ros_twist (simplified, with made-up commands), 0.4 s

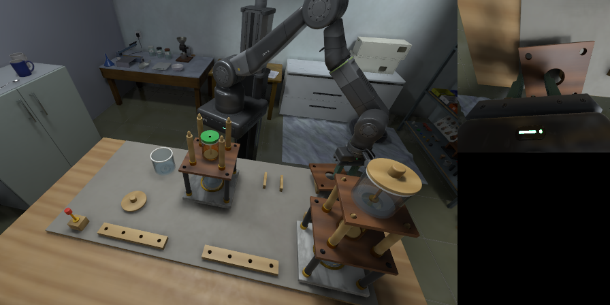R 167 586 77, 0 1 -100, 57 -82 0, 41. Base. Camera 837 521 655, -62 -41 -67, -57 82 2

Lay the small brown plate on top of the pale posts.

twist: {linear: {x: 0.065, y: -0.092, z: 0.185}, angular: {x: 0.02, y: 0.00, z: -0.06}}
gripper: {position: 0.032}
cmd_vel: {linear: {x: 0.000, y: 0.000}, angular: {z: 0.000}}
